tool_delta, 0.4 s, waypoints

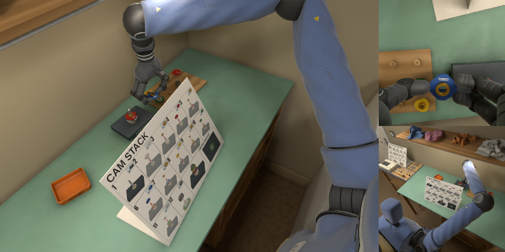R -168 635 721, 0 100 0, -69 -1 -72, 37, tips 0 -31 158, 15 28 160, -15 29 160. Base. Camera 738, -3 75 66, 100 3 0

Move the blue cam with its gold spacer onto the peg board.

R516433552501500514485t500507498i500495498m500495498 B500500500
